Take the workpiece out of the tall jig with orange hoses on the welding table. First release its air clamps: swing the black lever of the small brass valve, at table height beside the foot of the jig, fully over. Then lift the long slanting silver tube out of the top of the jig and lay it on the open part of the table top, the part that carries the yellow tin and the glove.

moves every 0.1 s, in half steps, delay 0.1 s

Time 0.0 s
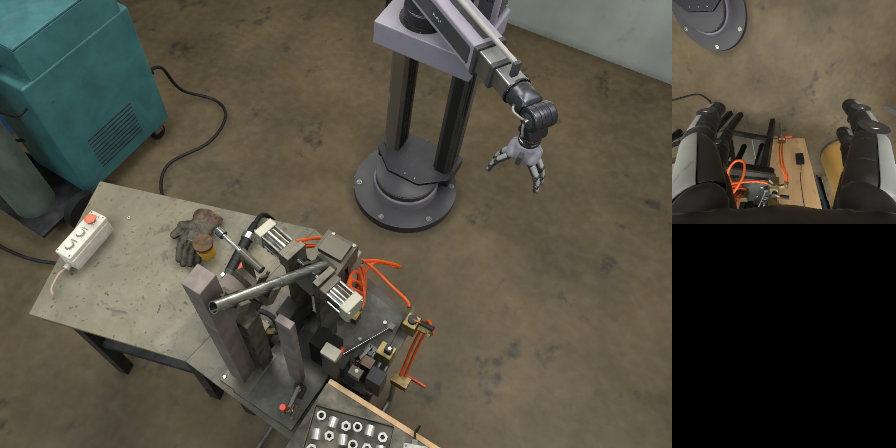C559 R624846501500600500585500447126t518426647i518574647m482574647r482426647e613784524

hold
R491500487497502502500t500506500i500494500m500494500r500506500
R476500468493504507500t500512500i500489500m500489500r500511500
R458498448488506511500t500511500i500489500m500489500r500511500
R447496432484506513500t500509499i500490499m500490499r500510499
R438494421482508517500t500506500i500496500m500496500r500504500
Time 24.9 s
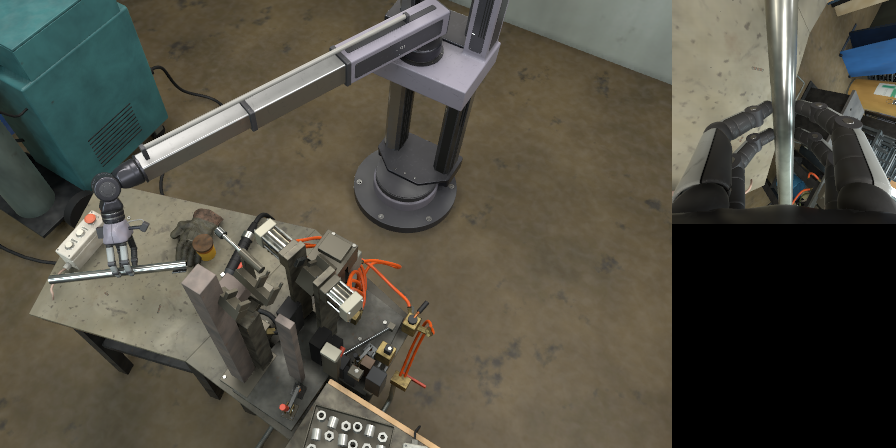C559 R344869434509579439508438422020t519482646i518518646m482518646r482482646e359820486

R501548502e498544501
R501546502e498544501
R501544502e497544502
R501538502e497544507
R498528501e498534504
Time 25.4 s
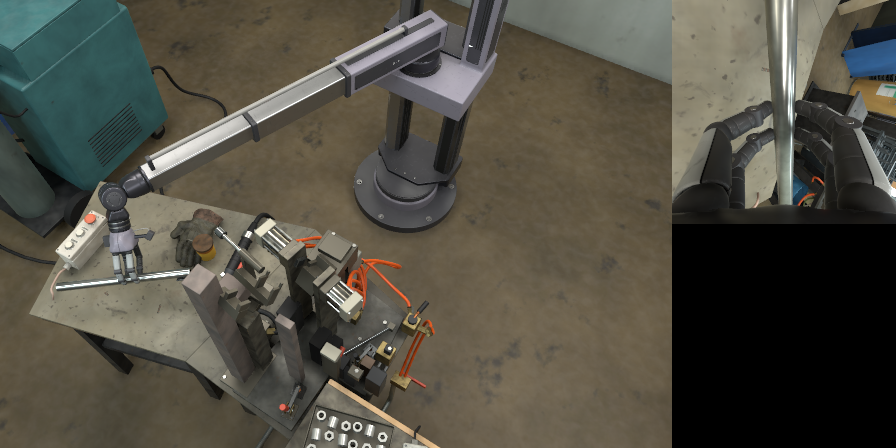C559 R344880434509578438508437423020t519482646i518518646m482518646r482482646e359832486

R498518501e497524502
R501510502e499514498
Re500506500
Ri500477490m500479492
hold
hold
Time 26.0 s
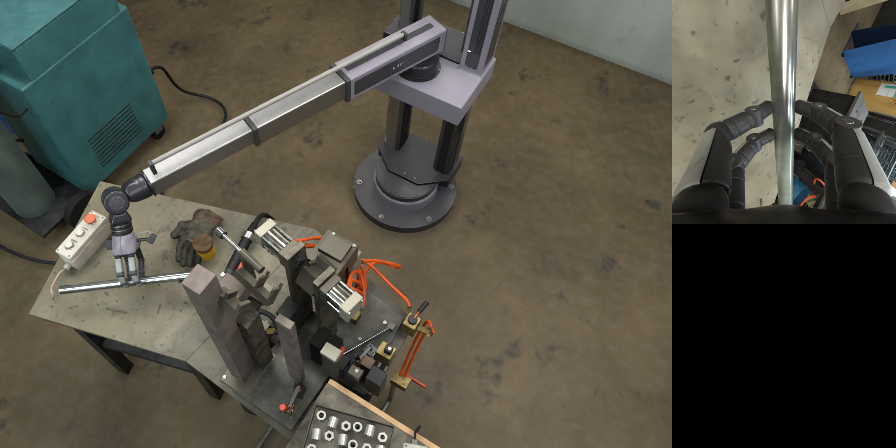C559 R344883434509578438508437423020t519482646i518518646m482518646r482482646e359836487

R500502500e498506501
R500516500e498518501
R500532500e498534501
R501548502e499542498
R501554502e499544496
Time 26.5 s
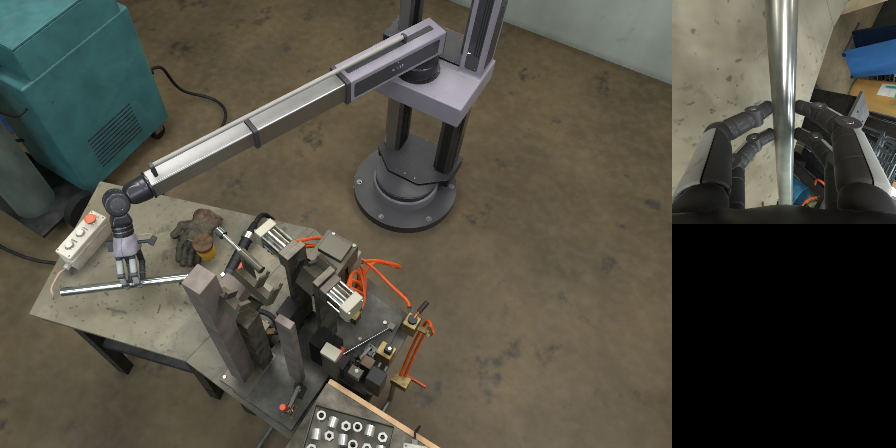C559 R344887434509578438508437423020t519482646i518518646m482518646r482482646e359839486

R501552502e499544496
R500550500e499544498
R500544500e498544501
R500532500e497540507
R499516503e498522504
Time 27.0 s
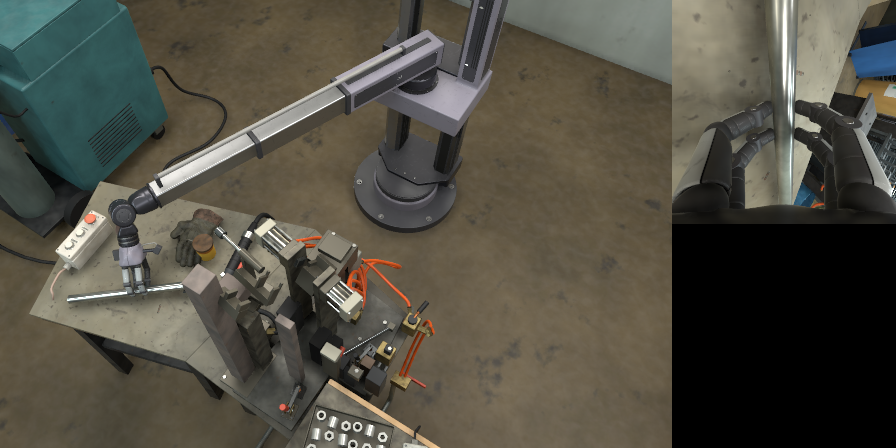C559 R344901434509578438508438422020t519482646i518518646m482518646r482482646e359854486

Re498504501
hold
hold
hold
R500502500t500508498i500488496m500489496r500512496
Rt500499500i500499500m500499500r500501500
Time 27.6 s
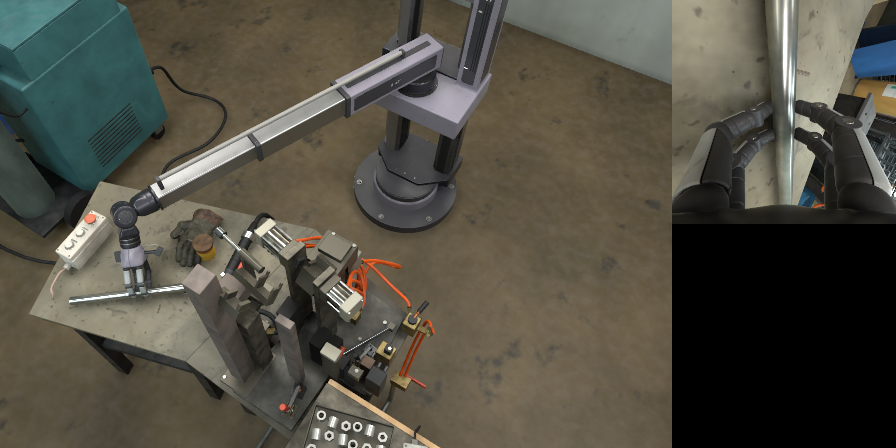C559 R344902434509578438508437423020t519482646i518518646m482518647r482482646e359854486

R500500500i500501500m500501500r500499500
R500498500497498499500t500498500i500501500m500501500r500498500
R500496500t500498500i500501499m500501499r500497500
R499494503496500501500t500497500i500501499m500502499r500497500
R499494506496500501500t500492500i500508499m500509499r500491500
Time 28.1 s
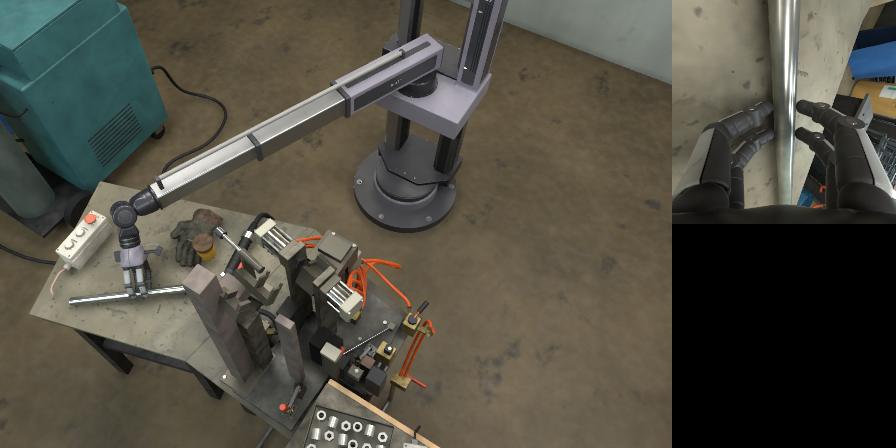C559 R344901434510576436509435424026t519479646i518522647m482521647r482479646e359855487

R499492506494500499500t500488500i500512500m500512500r500488500
R499492506494500499500
R500492507494500499500t500493500i500506500r500493500
Rt500495500i500502500m500502500r500495500
R498498501
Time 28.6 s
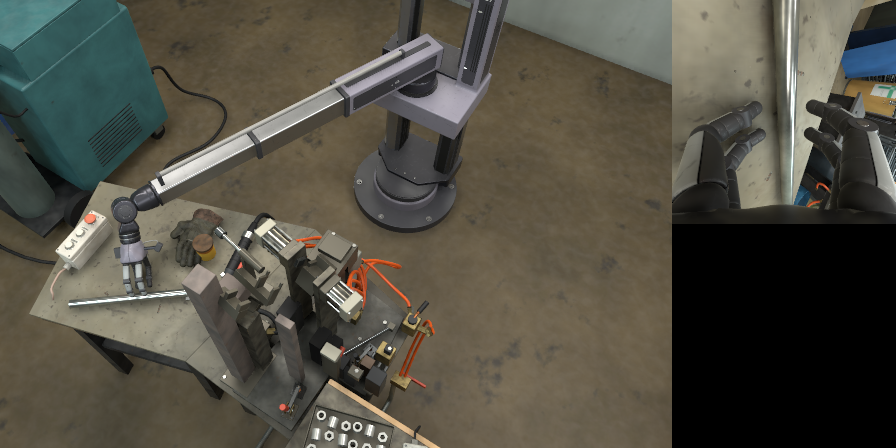C559 R344900435510573433508432427049t519468646i518533646m482533647r482468646e359855490

Rr500499500
Rt500498501
hold
R500492500e502490499
R502476499e502476499
R502460499t499500500e501462502
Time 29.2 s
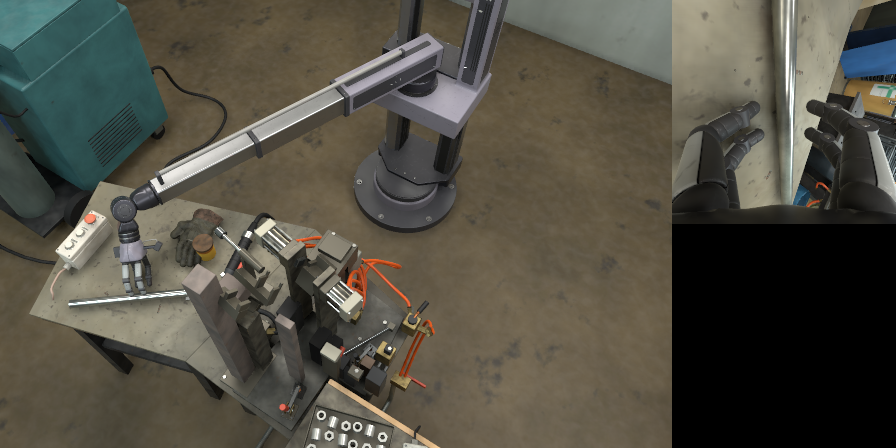C559 R344897435510573433508432427052t519465647i518533646m482533647r482467646e358852491

R500448500t500501500e501456504
R500442500e498456508
R500444500t500501500e499456506
R500448500e501456502
R499450498e500456500
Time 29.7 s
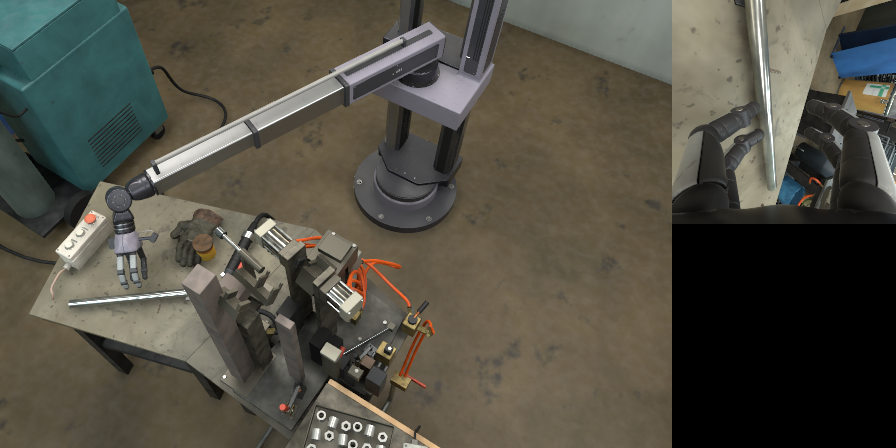C559 R344885435511572431508431429051t518466647i518533646m482533647r482467646e358842492

R500448500e501458502
R500454500e502456499
R500464500e501460494
hold
hold
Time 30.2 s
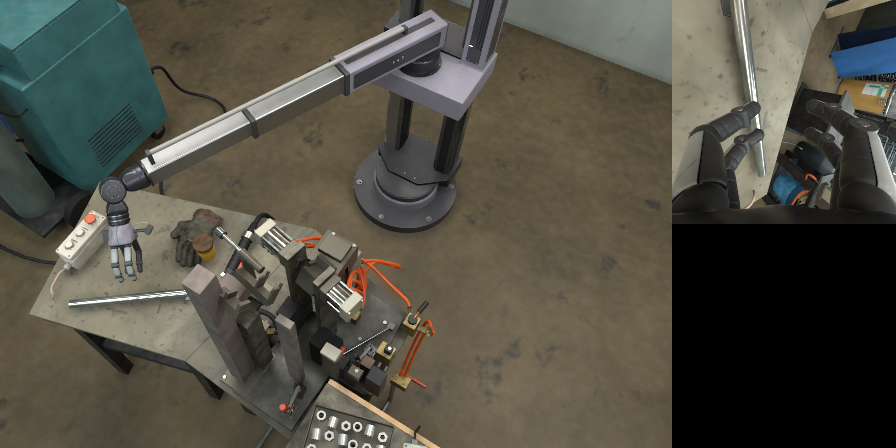C559 R344874435510573433508432427051t518466647i518533646m482533647r482467646e358830491

hold
hold
hold
hold
hold
